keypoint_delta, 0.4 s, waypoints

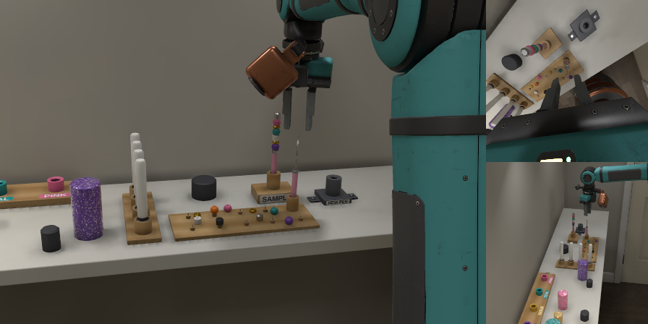R 108 312 1070, 0 100 0, 98 0 -19, 28. Camera 1256, 1 34 94, 100 -2 0

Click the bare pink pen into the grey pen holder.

R503595500493499496493501496
